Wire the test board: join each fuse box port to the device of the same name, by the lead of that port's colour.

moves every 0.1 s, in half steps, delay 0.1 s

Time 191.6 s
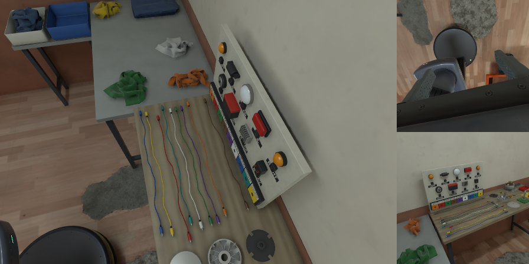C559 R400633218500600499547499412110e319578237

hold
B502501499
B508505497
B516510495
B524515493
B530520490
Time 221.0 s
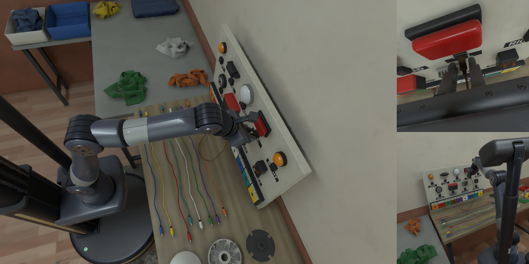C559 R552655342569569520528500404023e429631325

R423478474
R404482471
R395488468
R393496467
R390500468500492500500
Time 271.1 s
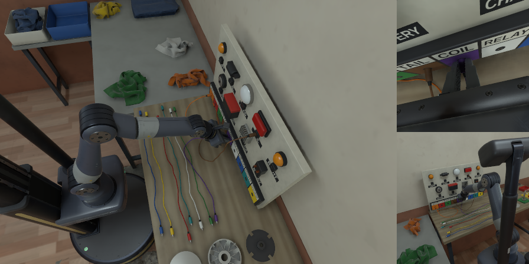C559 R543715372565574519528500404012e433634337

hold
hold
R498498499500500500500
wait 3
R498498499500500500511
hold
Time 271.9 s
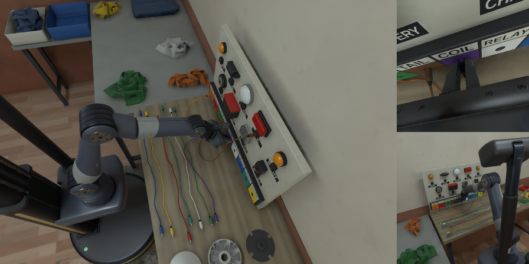C559 R543715372565574519528500404012e433634337

hold
hold
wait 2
R472490489498500504500
R443478480
R419464474
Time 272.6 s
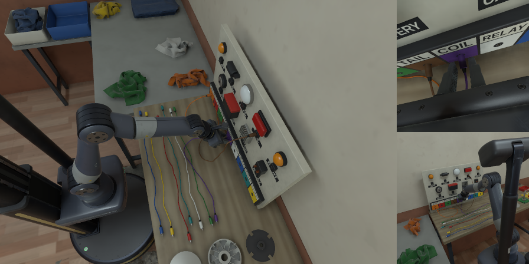C559 R539713371564575519528500404023e432633336

R406460472
R398462470
R399468468502502501500
R403470470502510501500
R407474470500520500500
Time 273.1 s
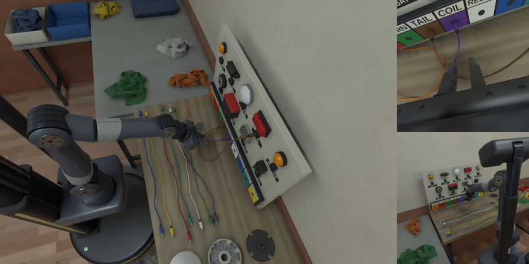C559 R513704363564575518527500404023e407625328

R413478471499530502500
R421478466500538500500
R432480454500540500500
R441482441498540499500
R459490430498540499500
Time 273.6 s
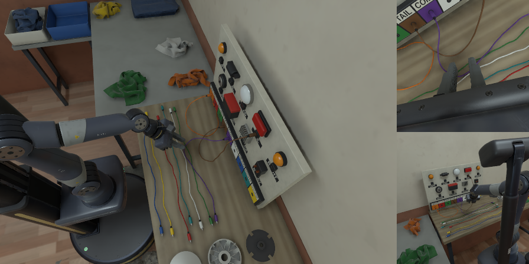C559 R492698353567574498497500400023e385624318

R477496421500538500500
R496502416500540500500
R510504414500540500500
R521506416498538499500
R524508415498538499500
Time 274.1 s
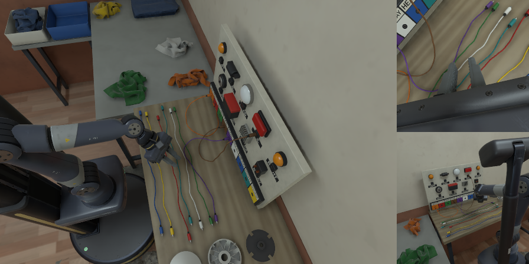C559 R489698332563573474461501408023e379625316

R525510416498540499500
R527510417498540499500
R527510417498540499500
R526508419498538499500
R527510417498538499500
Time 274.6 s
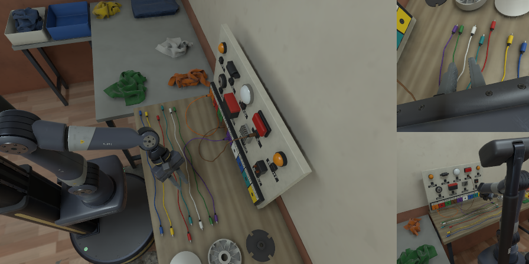C559 R495701309550573453431500428023e389624322

R531512419498538499500
R538518423498540499500
R546522432498540499500
R558532447498538499500
R565536465498538499500
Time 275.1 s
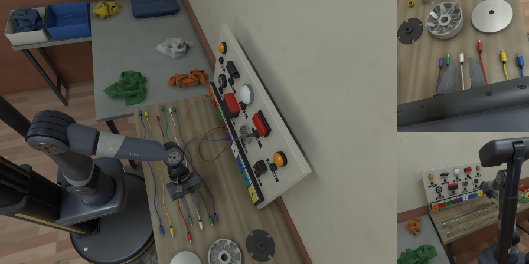C559 R505705289530572437410500457023e410625324

R570542484497536501500
R572544498497532501500
R561540508498520499500
R549530511
R527516508
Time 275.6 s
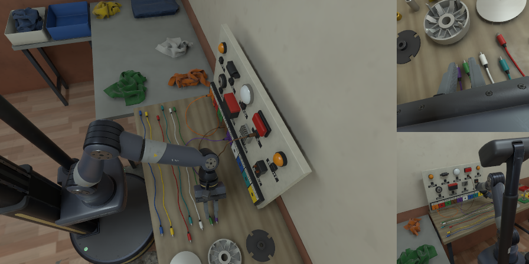C559 R523716287512571431401500483023e440636325

hold
hold
hold
hold
hold
R502520496
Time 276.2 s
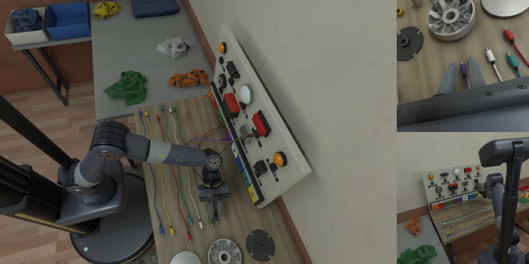C559 R526717288513571431402500482023e443638325

R505540491
R505544491
R500538496
R498530499
R497528501500502500478
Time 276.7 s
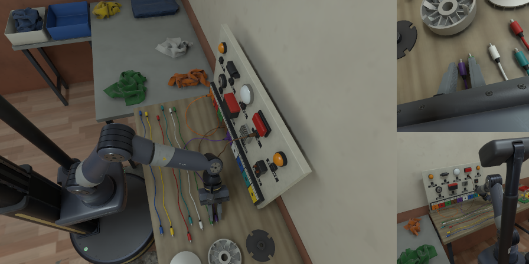C559 R527725286513571430402500482023e447641325

R498532499
hold
hold
hold
hold
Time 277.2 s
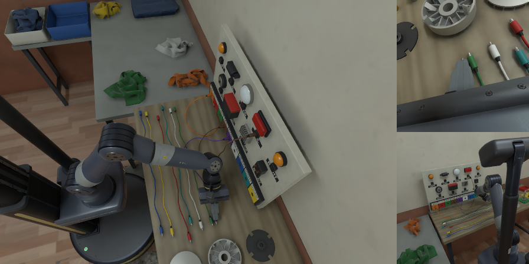C559 R527725287513569429401501483000e448642326

hold
hold
R497508496507500504523
R496484498
R495462502504498502500
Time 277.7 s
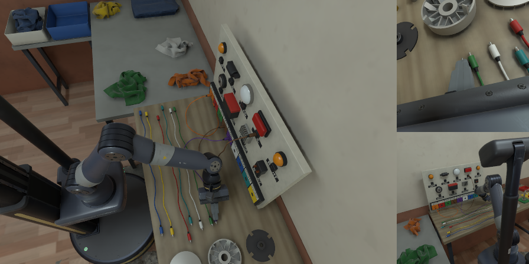C559 R527725287513570429401501483000e447641326

R493450505
R493464505
hold
hold
hold
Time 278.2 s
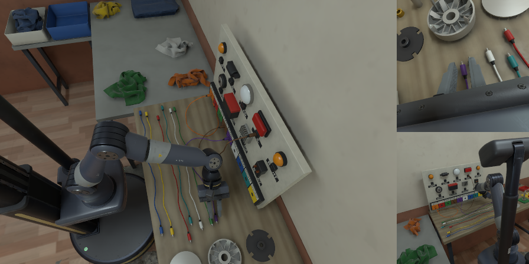C559 R526717288513571430402500482023e443638325

hold
R507518499500500500496
R514536499
R513542498
R504534500
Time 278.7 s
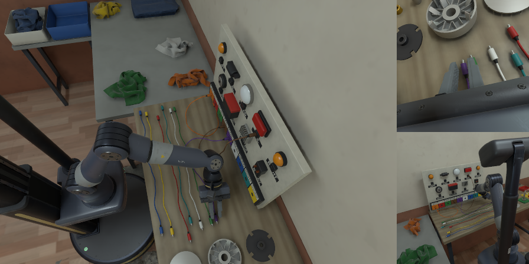C559 R527721287513571430402500482019e446640326

R498528499
R498522499
R498514499
R498504499
hold
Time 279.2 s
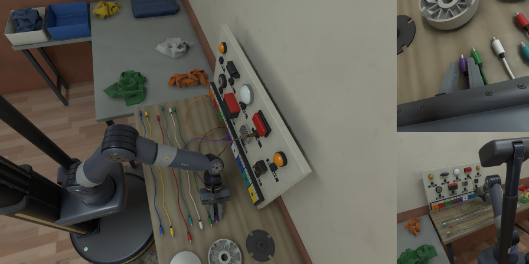C559 R528728287513571430402500482019e449643326

R498500499500500500481
hold
hold
hold
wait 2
R496478498
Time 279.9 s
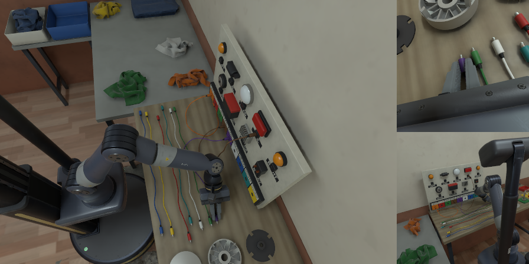C559 R528728287513571430402500482012e449643326

R490454497500498500500
R471432495500488500500
R453420495500478500500
R441412500501472498500
R438414505500470500500
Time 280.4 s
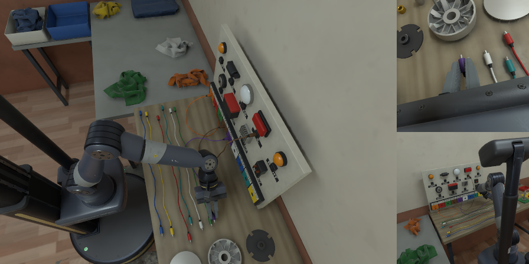C559 R522715287519571432404500474012e437635325

R436414513500470500500
R438416521502470501500
R442418535500470500500
R448426549500470500500
R453432565500470500500
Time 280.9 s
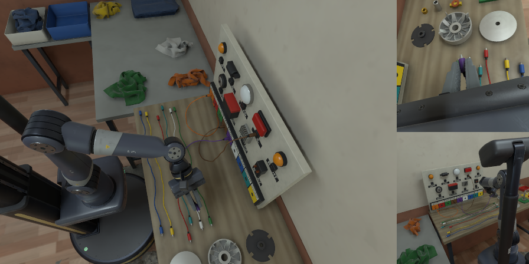C559 R506693292537571440415500447012e405625324

R457438579500468500500
R463446589502468501500
R469452595502468501500
R473454595500468500500
R472456597500468500500
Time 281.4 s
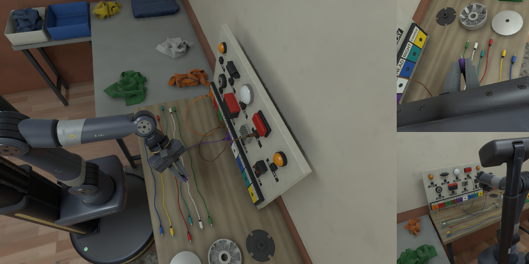C559 R495677313553570453434500425012e383625320

R472456601502468501500
R473456599502468501500
R473454599502466501500
R471456598500466500500
R472456601500468500500
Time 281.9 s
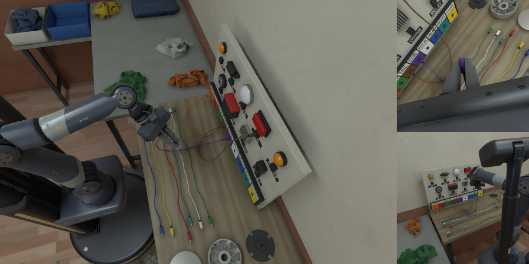C559 R487665340565571471459500409012e378626313

R472454601502468501500
R474454602502466501500
R474454602500466500500
R486458604500466500500
R504460602502468501500
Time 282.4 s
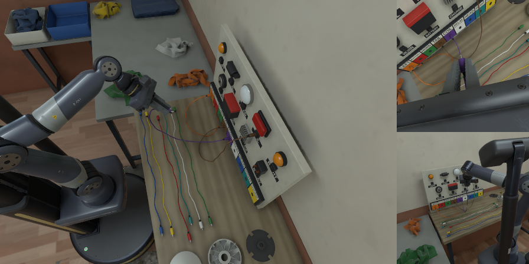C559 R480652367571570492489500401012e382625311

R534468596502468501500
R563476585500466500500
R586488563501468498500
R598496546501470498500
R604502534501480498500
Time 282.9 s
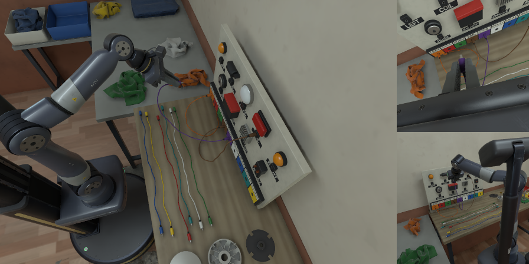C559 R491645390569571513519500402012e394624323

R605506530
R605506530
R599506527
R580504521
R555502512
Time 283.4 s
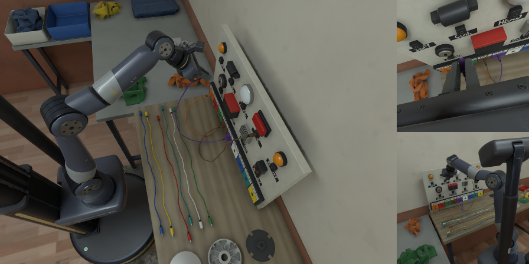C559 R518646399568571519528500404012e415628339

R528500506
hold
hold
hold
hold
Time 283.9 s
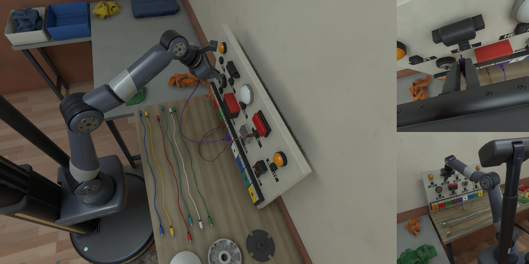C559 R526646401568571519528500404012e421630343

R499498497
R502506496
R510522494
R516532495501500498500
R518534496
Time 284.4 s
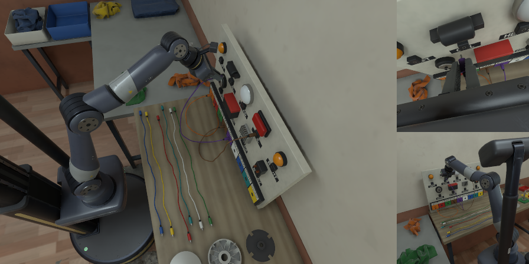C559 R527649401568571519528500404012e421630343

R520528497
R521516500
R520506502
R517500502
R514498503
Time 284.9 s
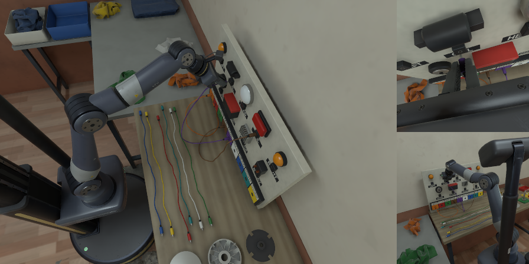C559 R533655401568570520528500404012e424632344

R512498502
R514498503
R519498503
R520498504
R520498504502500496500
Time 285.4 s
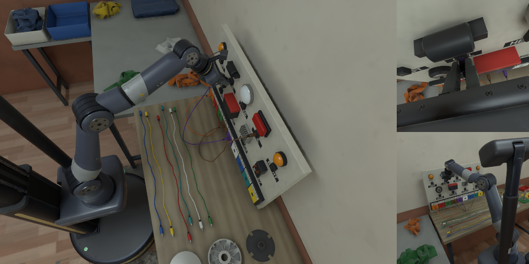C559 R536655402568571519528500404012e428634346

R522498505
hold
hold
hold
R509498500
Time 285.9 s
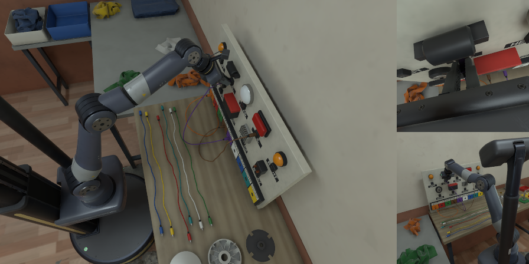C559 R536655402567572519528500404012e430635347

R499498497
R497498496
hold
hold
R499498497500500500511
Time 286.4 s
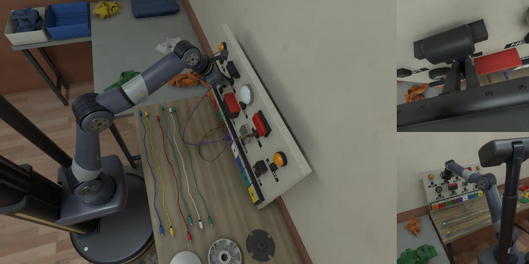C559 R536655402568570520528500404012e428633346

hold
hold
R498498499
hold
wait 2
R478486495
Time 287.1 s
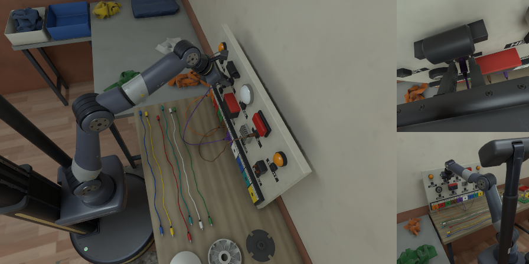C559 R536655402568570520528500404023e428633346

R455472491
R427462497
R408468507500504500500
R400488521499516502500
R400510532499526502495
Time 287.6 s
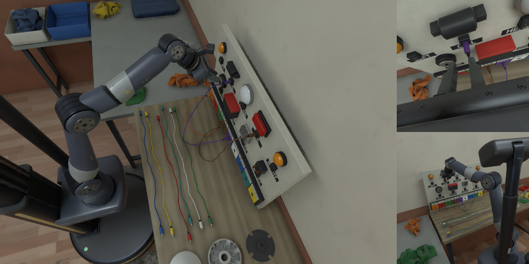C559 R522649402569570519527500404023e417629341

R408534539499532502500
R415548538500534504500
R423566533500534504500
R435578524501532503500
R455588503501532503500
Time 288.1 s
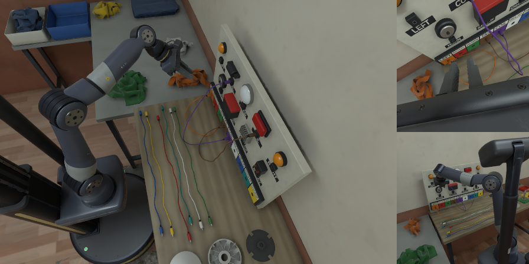C559 R500656411570571501502500400018e409628345

R473600483500534504500
R494604465500534504500
R512600452501536503500
R525594445503534504500
R532590445503532504500
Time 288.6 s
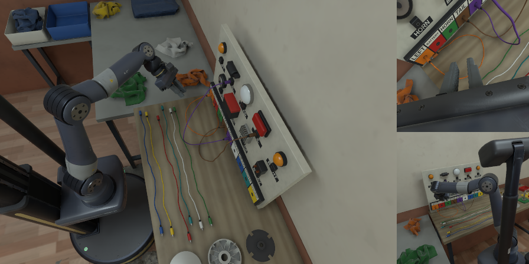C559 R493685407565573478468500405018e411630350

R539586441501528503500
R545578443500522500500
R552574442500514500500
R556568444
R548552453
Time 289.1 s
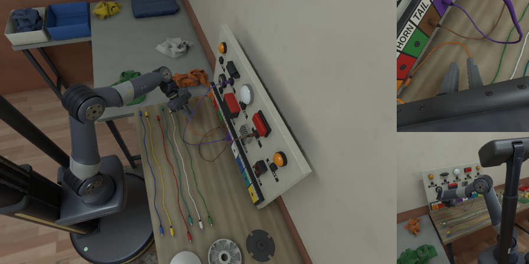C559 R504708392557574464447500415018e420633354

R538538464
R519518481
R507506492
hold
hold
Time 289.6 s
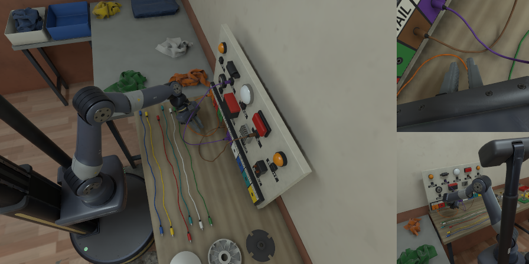C559 R513717385557574464447500415018e425635354

R506518494
R510536490502498501500
R510542490
R506534494
R502530496
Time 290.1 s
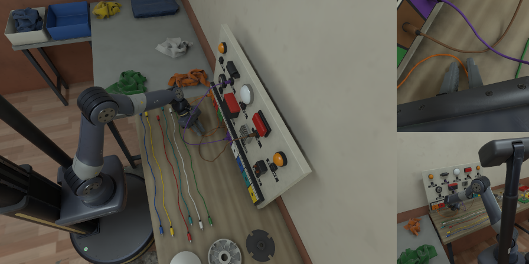C559 R514724384557575465448500415018e428637355

R499522497
R498512499
hold
hold
R498500499500500500482
hold
